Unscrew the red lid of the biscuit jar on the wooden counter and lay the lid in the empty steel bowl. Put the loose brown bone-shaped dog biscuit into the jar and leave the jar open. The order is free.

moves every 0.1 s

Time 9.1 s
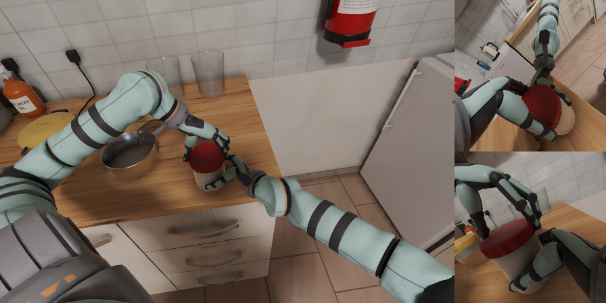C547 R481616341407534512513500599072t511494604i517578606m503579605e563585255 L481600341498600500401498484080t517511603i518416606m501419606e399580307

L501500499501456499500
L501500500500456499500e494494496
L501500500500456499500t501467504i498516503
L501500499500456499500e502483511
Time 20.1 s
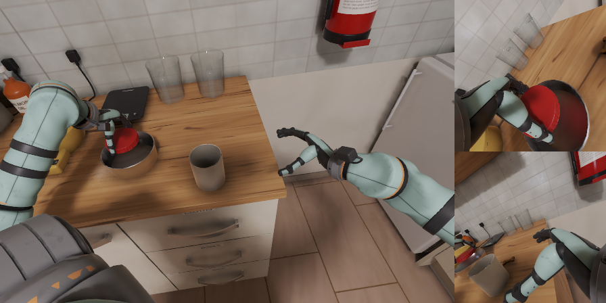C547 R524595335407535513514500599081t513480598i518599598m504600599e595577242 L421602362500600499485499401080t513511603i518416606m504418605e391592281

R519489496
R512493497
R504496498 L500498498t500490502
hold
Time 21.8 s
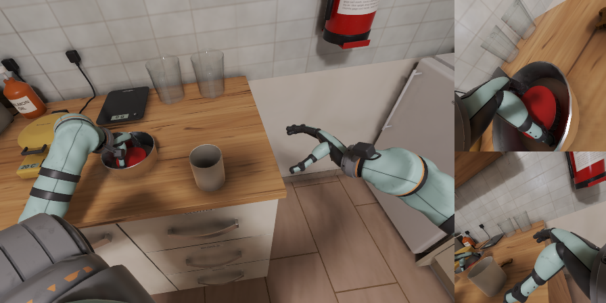C547 R528593335407534513513500599081t513480598i518599598m504600599e598577240 L421620362500600499485499401080t513514602i518417606m504419606e399605274

Lt500499500i500498499m500498499
Lt500499500i500498499m500497499
L500498498t501500500i500498500m500497500
Lt500502499i500494498m500493499
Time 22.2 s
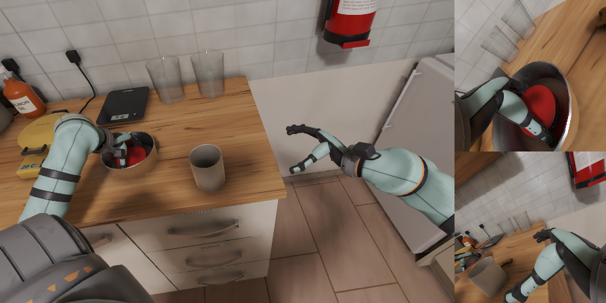C547 R528593335407534513513500599081t513480598i518599598m504600599e598577240 L421620362500600499485499401080t513514602i518413605m504415605e399605274

Li500493497m500492499
Lt499500500i500495498
Lt500498501i500499500
L500496499
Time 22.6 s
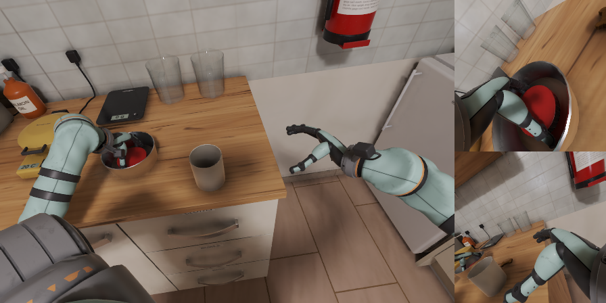C547 R528593335407534513513500599081t513480598i518599598m504600599e598577240 L421620362500600499485499401080t513514602i518407603m504408604e399605274

L500487499
L500476499t500499500
L500466499
L501460498e486479514
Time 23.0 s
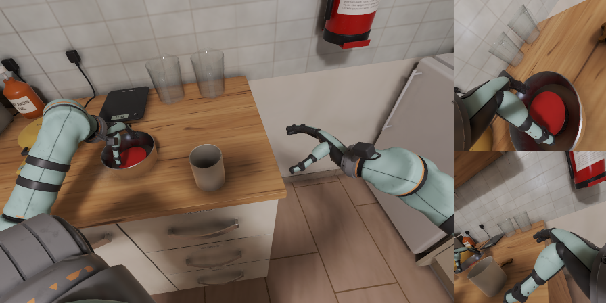C547 R528593335407534513513500599081t513480598i518599598m504600599e598577240 L421609362499600499485499401080t513513602i518409603m504408604e395599277

L501462498
L500470499
L500483499
L500493499
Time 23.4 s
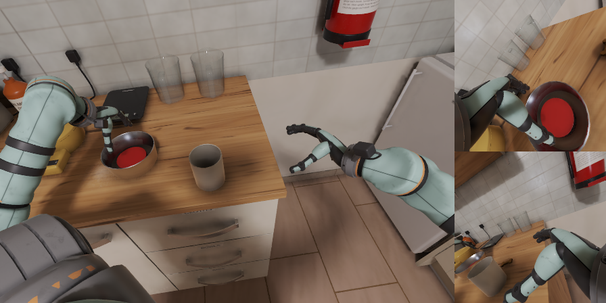C547 R528593335407534513513500599081t513480598i518599598m504600599e598577240 L421599362499600499485499401080t513513602i518409603m504408604e390591281

hold
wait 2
Li499500500m500506500
Lt500499501i498501500m500529496
Lt500498501i496502500m500548480
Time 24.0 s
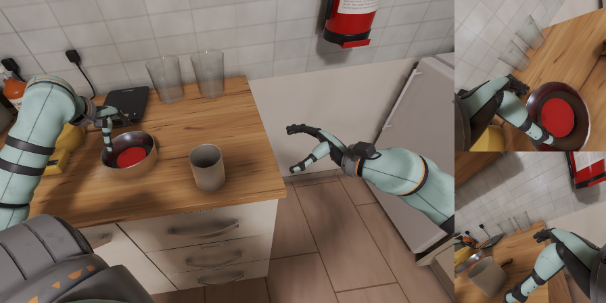C547 R528593335407534513513500599081t513480598i518599598m504600599e598577240 L421599362500600499485499401080t513513602i517409603m504418604e390591282

Li496502500m501545466
Lm502526465
Lm501509481
hold
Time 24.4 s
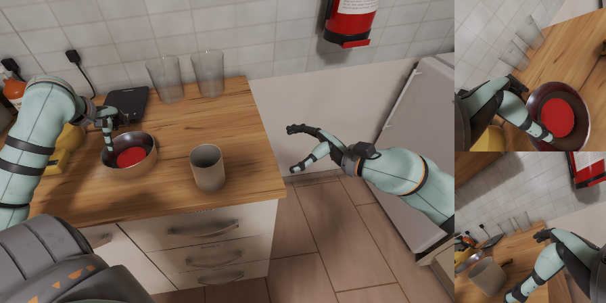C547 R528593335407534513513500599081t513480598i518599598m504600599e598577240 L421599362500600499485499401061t513511603i513411603m505463567e390591282

Lm500501495
hold
hold
L508499499501499496500t500496501i500503501
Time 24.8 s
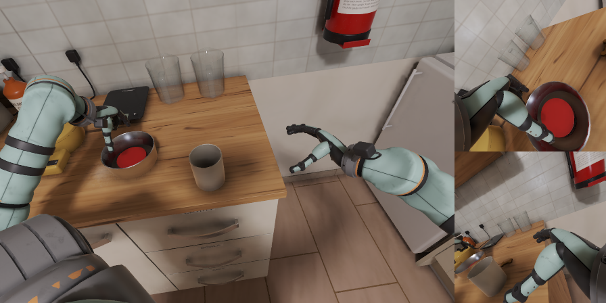C547 R528593335407534513513500599081t513480598i518599598m504600599e598577240 L421599362500600499485499401061t513511603i513411603m505464562e390591282

L517499501501497493500t499488502i499513502
L523500502500496491500t499483502i499518502
L526501502500495489500t500486501i500515501e510510507
L530501501501494487500t500490500i500511500e513514507
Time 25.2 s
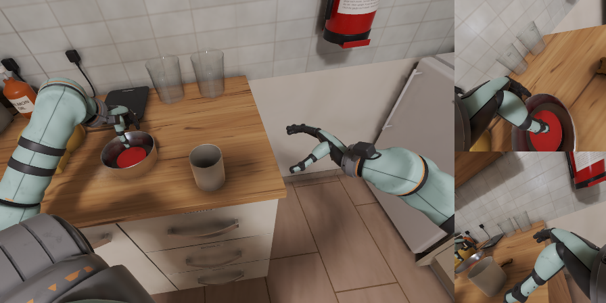C547 R528593335407534513513500599081t513480598i518599598m504600599e598577240 L431600363513599500491501400037t512496605i512428606m505464562e393594284

L532502501501494486500t500491500i500503500e514515506
L532504501500494486500t500496500i500504500
L533505501500493486500
L533508500501493486500t500498500
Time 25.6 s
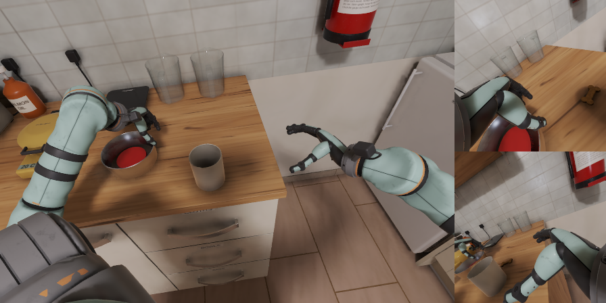C547 R528593335407534513513500599081t513480598i518599598m504600599e598577240 L446602364533594502502502400028t513489605i513433606m505464562e399600286

L532510499501494486500t500497499i500504499
L530511498501494486500t500500499i500501500e527526494
L529513498501494487500t500498500i500502500
L527514497501495490500t499500500i500499500
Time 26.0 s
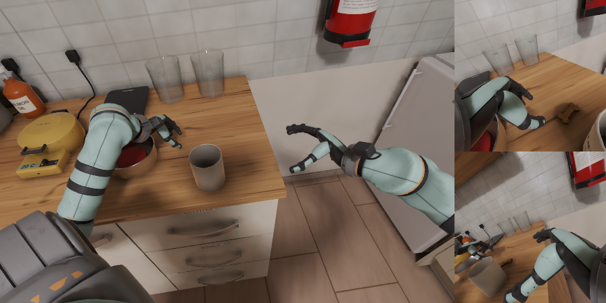C547 R528593335407534513513500599081t513480598i518599598m504600599e598577240 L460607364552585507512501401025t513488604i513435605m505464562e410611283

L524515496500497493500t500499500i500499500
L520514496
L516513496
L513511496
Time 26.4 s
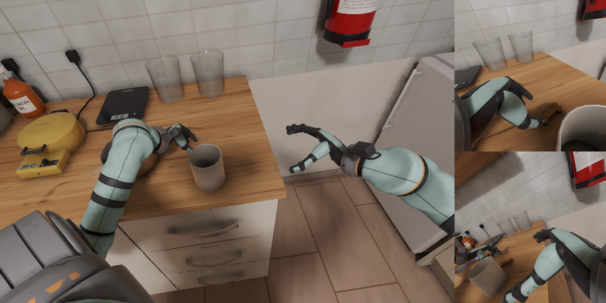C547 R528593335407534513513500599081t513480598i518599598m504600599e597577240 L470614363557582508515500401024t513487604i513435605m505464562e417617280

L509508496
L505504497
L502500498
hold
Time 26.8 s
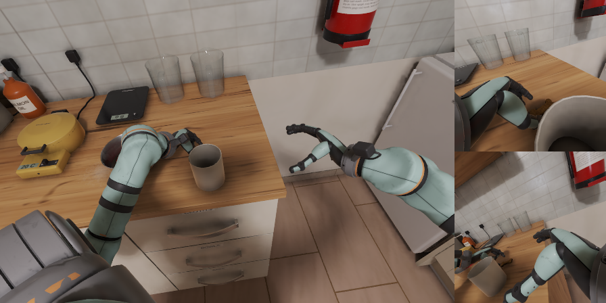C547 R528593335407534513513500599081t513480598i518599598m504600599e597577240 L472617362557582508514500401024t513486604i513435605m505464562e419618278

hold
L500500499
L500502499
L500503498
L500504498
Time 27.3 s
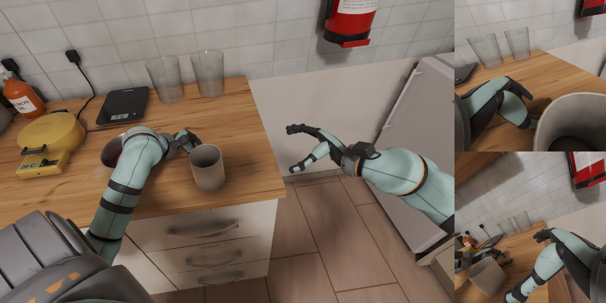C547 R528593335407534513513500599081t513480598i518599598m504600599e597577240 L472618362557582508514500401024t513486604i513435605m505464562e420619277

L500504499
L500504499
L500504498
L500504498
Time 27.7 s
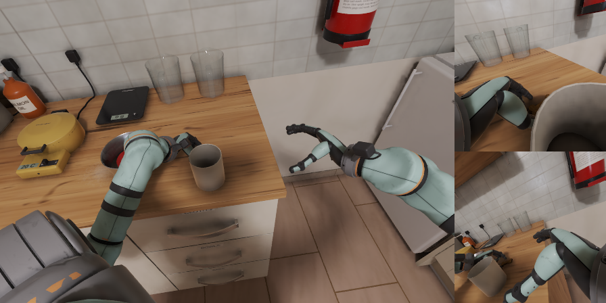C547 R528593335407534513513500599081t513480598i518599598m504600599e597577240 L472621362557582508514500401024t513486604i513435605m505464562e420619276

L500503499
L500498499
Lt499501500
hold
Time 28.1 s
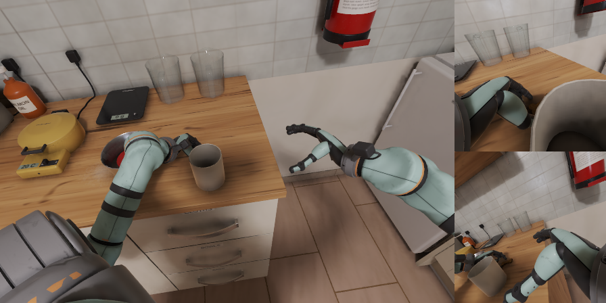C547 R528593335407534513513500599081t513480598i518599598m504600599e597577240 L472621362557582508514500401025t513487604i513434605m505464562e420619276

hold
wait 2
Lt500498500i500502500
L501498499t500495500i500505500
Li500505500
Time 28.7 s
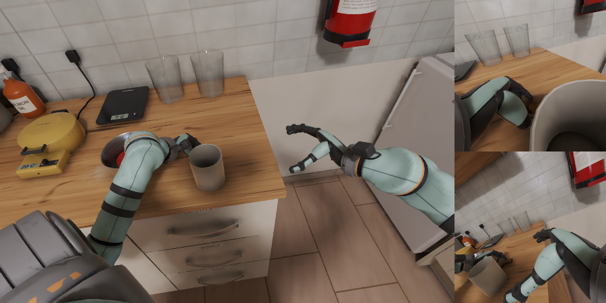C547 R528593335407534513513500599081t513480598i518599598m504600599e597577240 L472621362557582508514500401022t513485604i513436605m505464562e420619276

Lt500496500i500505500
Lt500496500i500505500
Li500505500
Lt500496500i500505500
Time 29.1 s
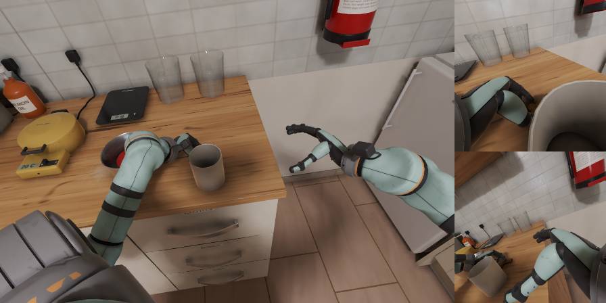C547 R528593335407534513513500599081t513480598i518599598m504600599e597577240 L472621362557582508514500401015t513481604i513442606m505464562e420619276

Lt500496500i500506500
Lt500499500i500503499
Lt500495499i501506498m500500499
Lt500491498i501510497m501500497
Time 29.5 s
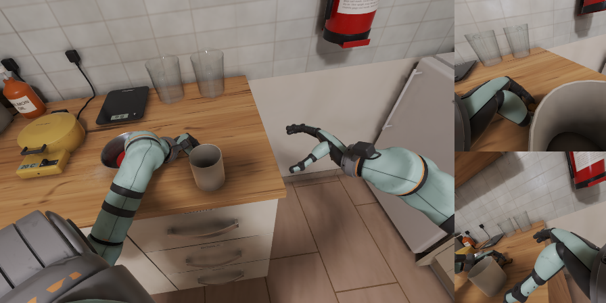C547 R528593335407534513513500599081t513480598i518599598m504600599e597577240 L472621362557582508514500401013t513480605i513444605m505464562e420619276

Lt500489497i501510497
L500497499t500488497i501511497m500500497
L500488501m500500497
L499476503
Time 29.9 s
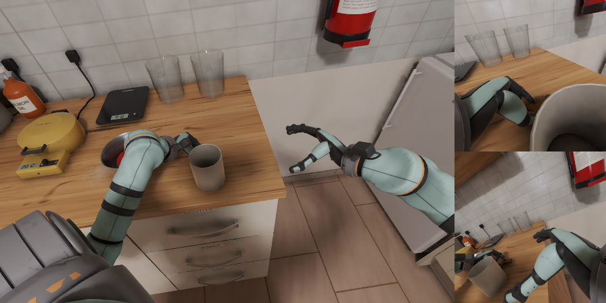C547 R528593335407534513513500599081t513480598i518599598m504600599e597577240 L472619362557582508514500401012t512479604i513445605m505464558e420619277

L499464504500500503500m500500497
L501455504499500507500
L503454502498502514500
L504456500497503522500t502489497m500500498
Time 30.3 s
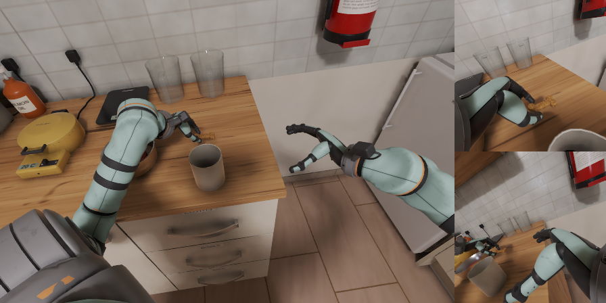C547 R528593335407534513513500599081t513480598i518599598m504600599e598577240 L472603364547588507513500401011t512479604i513445605m506464555e415610294

L505458493497502526500
L507461485498502527500
L510470475498503527500t501490498m500499499
L513481467497503526500e491400537
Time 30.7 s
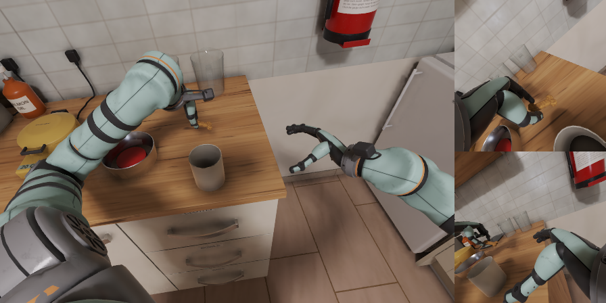C547 R528593335407534513513500599081t513480598i518599598m504600599e598577240 L474588358508600504509503400011t513479604i513445605m506463553e409579317

L511490464496502524500e506406529
L508496465495501523500e521431524
L507499471496501519500e528456520
L507500478497501514500e526474516
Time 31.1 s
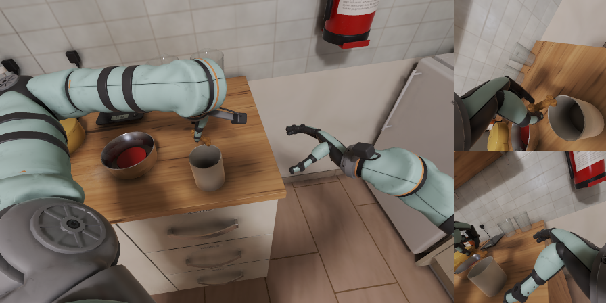C547 R528593335407534513513500599081t513480598i518599598m504600599e597577240 L477586345474596500507502400012t513479604i513445605m506463553e415546328

L505500485497501508500e518486510
L502498492498501503500e507492504
Le502498501
hold
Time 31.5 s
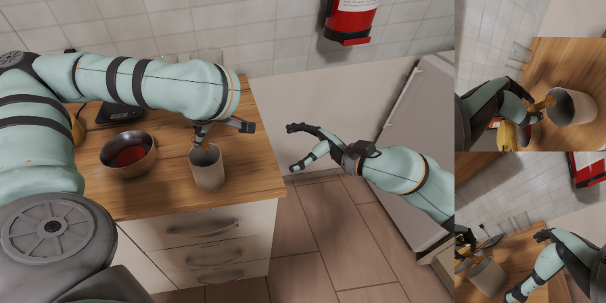C547 R527592335407534513513500599081t513480598i518599598m504600599e598576240 L477585340466594499506500400012t513479604i513445605m506463553e420540330

hold
hold
hold
hold
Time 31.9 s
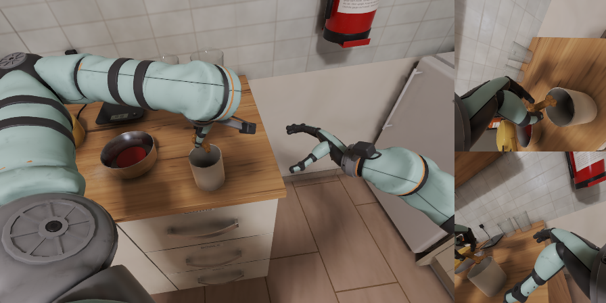C547 R528593335407534513513500599081t513480598i518599598m504600599e598577240 L478586341466594498505500400012t513479604i513445605m506463553e420541330

L500507498e501503501
L499515498e501505501
L499519498e502507501
L499521498e504509501
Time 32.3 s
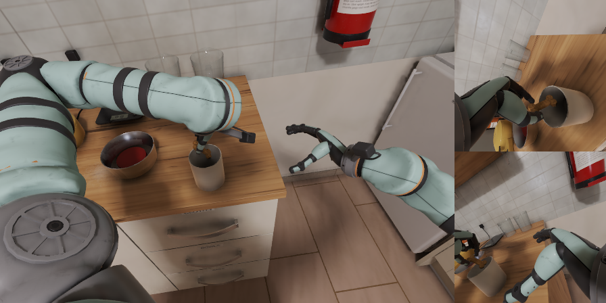C547 R528593335407534513513500599081t513480598i518599598m504600599e597577240 L477592341466594498506500400012t513479604i513445605m506463553e420543330

L500520498500500500500e504509502
L500520498e503509503
L501515498
L501510499500500500500t500492498i501508498
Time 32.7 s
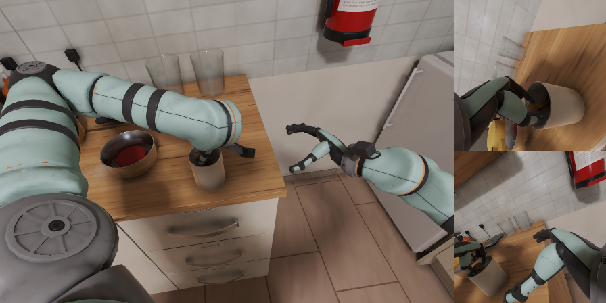C547 R527592334407534513513500599081t513480598i518599598m504600599e598576240 L477600340466594498506500400012t513479604i513445605m506463553e421545331

L500503499t500497500i500503500
Lt500501500i500499500
Lt500501500i500499500
Lt500502500i500498500
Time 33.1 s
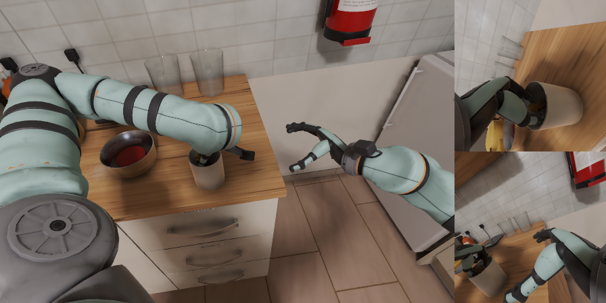C547 R527592334407534513513500599081t513480598i518599598m504600599e598576240 L477602340466594498506500400015t513480605i512443605m506463553e421546331

hold
hold
Li500498500m500501503
Lm500500505
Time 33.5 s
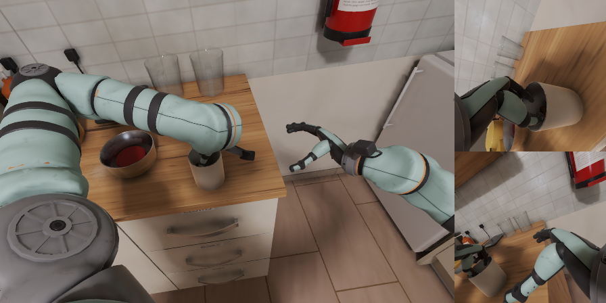C547 R527592334407534513513500599081t513480598i518599598m504600599e598576240 L477602340466594498506500400016t513481605i512442606m506463554e421546331

Lm500501506
Lm500500505
Lm500500502
Lm500500502
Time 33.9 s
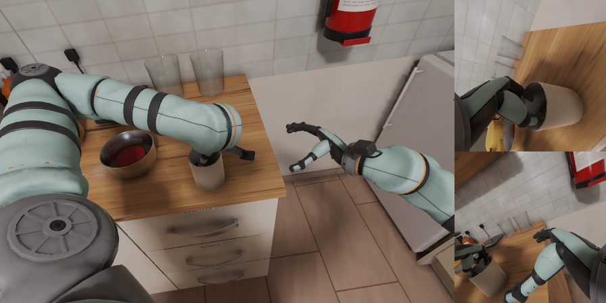C547 R527592334407534513513500599081t513480598i518599598m504600599e598576240 L477602340466594498506500400017t513482605i512440606m506464560e421546331

L500497498m500500502
L500489498
L501478499
L501467499e499476498
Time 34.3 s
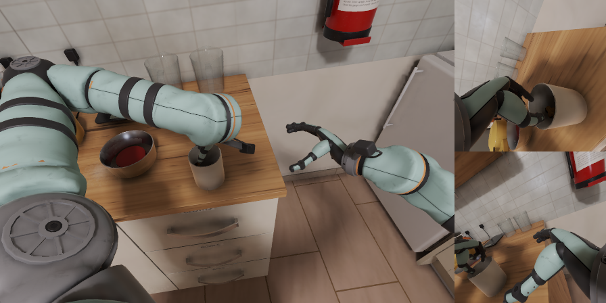C547 R527592334407534513513500599081t513480598i518599598m504600599e598576240 L477596340466594498506500400017t513482605i512440606m506464562e421543330

L499459499500500499500t500502500i500498500m500500501
L494458504500500495500t500507500i500492500
L487462512501499491500t500510500i500490500
L481469520501499490500
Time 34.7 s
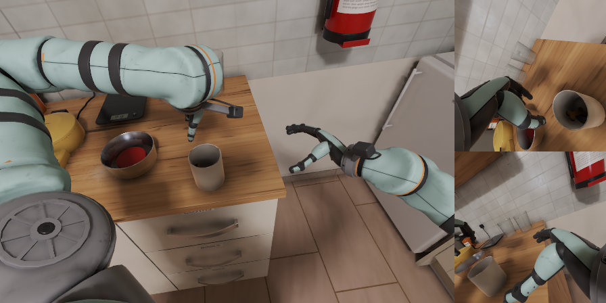C547 R527593335407534513513500599081t513480598i518599598m504600599e597577240 L473580345475597498506500400028t513489605i512432606m506464562e413532324

L478476524500500491500
L480481523501501492500
L483484520502501493500
L486488516501500495500
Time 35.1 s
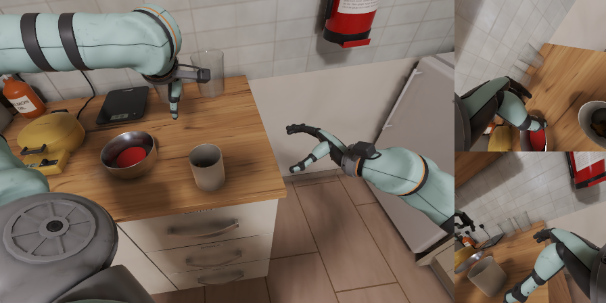C547 R528593335407534513513500599081t513480598i518599598m504600599e598577240 L466572355486599499506500400032t513492605i512430606m506464562e402522310

L490491511501500496500
L494494505
hold
hold
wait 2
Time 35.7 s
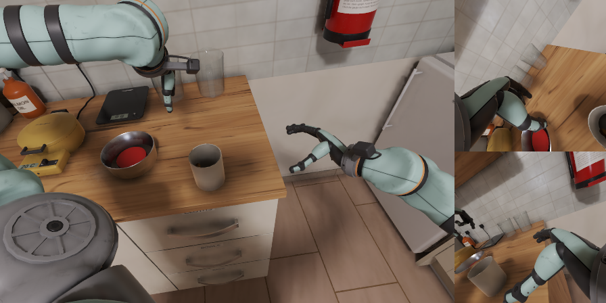C547 R528593335407534513513500599081t513480598i518599598m504600599e598577240 L464571358489599500506500400032t513492605i512430606m506464562e400520306

hold
L501499498
hold
hold
hold
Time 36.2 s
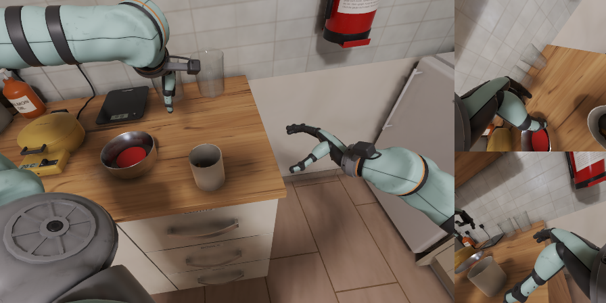C547 R528593335407534513513500599081t513480598i518599598m504600599e598577240 L464571358489599500506500400032t513492605i512430606m506464562e400520306

hold
hold
hold
hold
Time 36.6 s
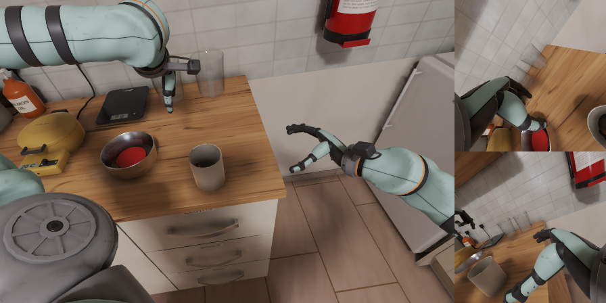C547 R528593335407534513513500599081t513480598i518599598m504600599e598577240 L464571358489599500506500400032t513492605i512430606m506464562e400520306

done
